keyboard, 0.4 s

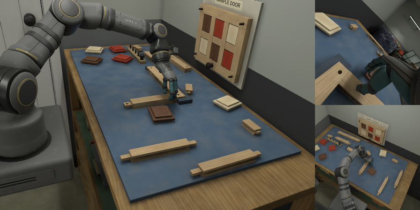R 65 427 829, 1 100 -3, 38 -4 -92, 45, tips 13 10 104, 18 67 105, 3 67 105. Base. Camera 482, 3 49 87, 100 -6 0

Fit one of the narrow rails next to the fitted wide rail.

> d51 r1 s92 q1 thumb -1 1 0
